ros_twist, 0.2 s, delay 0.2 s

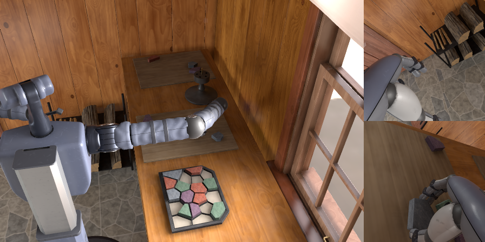R 348 -647 890, 0 -1 -100, 67 75 0, 51, tips 15 12 124, 24 78 125, 6 79 125, -10 40 59, -21 41 54. L 412 83 946, 0 0 -100, -99 -15 0, 85, tips 15 3 125, 24 -97 125, 6 -97 126, -10 -40 66, -21 -39 59. Base. Camera -1027 -313 2143, 75 -14 -64, -18 -98 0

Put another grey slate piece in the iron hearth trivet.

right_twist: {linear: {x: -0.283, y: 0.037, z: 0.008}, angular: {x: 0.00, y: 0.01, z: 0.93}}
right_gripper: {position: 0.037}
right_thumb: {thumb_x: 0.000, thumb_y: 0.000, thumb_z: 0.000}
right_index: {index_x: 0.000, index_y: 0.000, index_z: 0.000}
right_middle: {middle_x: 0.000, middle_y: 0.000, middle_z: 0.000}
right_ring: {ring_x: 0.000, ring_y: 0.000, ring_z: 0.000}
right_little: {little_x: -0.001, little_y: 0.005, little_z: -0.008}
left_twist: {linear: {x: 0.000, y: 0.000, z: 0.000}, angular: {x: 0.00, y: 0.00, z: 0.00}}
left_gripper: {position: 0.085}
left_thumb: {thumb_x: 0.000, thumb_y: 0.000, thumb_z: 0.000}
left_index: {index_x: 0.000, index_y: 0.000, index_z: 0.000}
left_middle: {middle_x: 0.000, middle_y: 0.000, middle_z: 0.000}
left_ring: {ring_x: 0.000, ring_y: 0.000, ring_z: 0.000}
left_little: {little_x: 0.000, little_y: 0.000, little_z: 0.000}
cmd_vel: {linear: {x: 0.000, y: 0.000}, angular: {z: 0.00}}
